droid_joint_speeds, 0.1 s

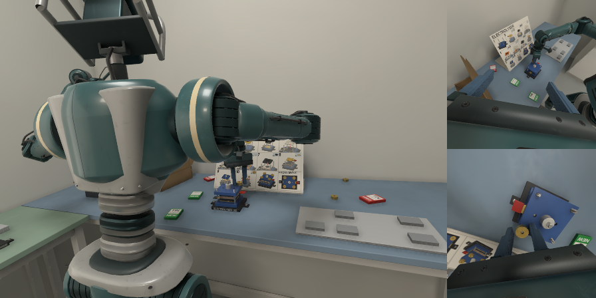R joints 77 36 -88 99 -101 86 -151, 455 -132 89, 0 0 -100, -58 81 0, 33. L joints 35 69 18 133 -65 85 -5, 330 230 428, 48 -67 -56, -85 -51 -12, 110. Torso joints 486. Base. Camera -403 -414 419, 91 36 -20, 35 -93 -8

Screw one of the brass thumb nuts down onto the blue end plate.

[0.00, 0.00, 0.00, 0.00, 0.00, 0.00, -0.01, 0.86, 0.00, 0.00, 0.00, 0.00, 0.00, 0.00, 0.00, 0.00, 0.000, 0.000, 0.000, 0.00]
